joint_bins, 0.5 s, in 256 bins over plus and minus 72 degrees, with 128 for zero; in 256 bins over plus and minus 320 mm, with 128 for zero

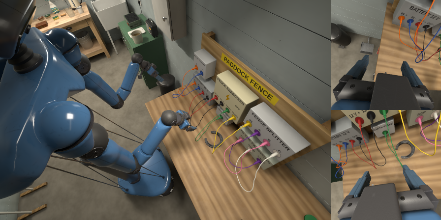R joints -12 -3 132 1 -95 15, 481 -127 239, 54 13 -83, 0 -99 -16, 94. L joints 26 2 126 19 -103 -15, 477 328 225, 48 -13 -87, 0 -99 14, 94. Torso joints 803. Base. Camera 281 -507 1024, 12 55 -83, 90 -41 -15

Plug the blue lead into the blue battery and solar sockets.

135 128 126 133 124 122 254 128 128 128 128 128 128 255 128 128 128 128
